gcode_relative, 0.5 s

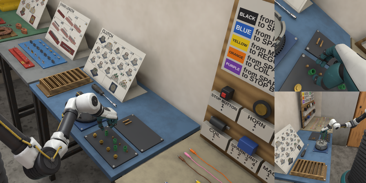R 439 -471 923, 0 -1 -100, 83 -56 1, 27, tips 15 26 124, 23 68 126, 6 68 125, -10 40 66, -21 39 60. Base. Camera -544 -845 1852, 80 20 -57, 28 -96 7

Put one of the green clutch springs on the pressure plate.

G91 G1 X-0.1 Y-0.8 Z-11.2 A0.4 B0.4 C0.0 S27.8
